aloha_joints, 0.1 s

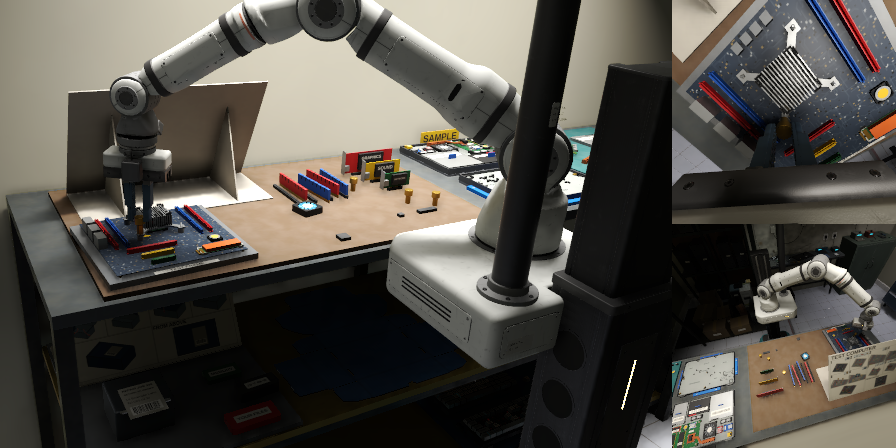R joints -52 54 68 1 56 84, 479 540 935, 0 2 -100, -53 -85 -2, 18. Torso joints 554. Base. Camera -696 832 1430, 78 -48 -39, -50 -86 6
[-0.908, 0.949, 1.192, 0.015, 0.980, 1.459, 0.16, 0.554, 0.000, 0.000, 0.000]

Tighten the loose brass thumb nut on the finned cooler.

[-0.906, 0.950, 1.192, 0.027, 0.980, 1.919, 0.00, 0.554, 0.000, 0.000, 0.000]
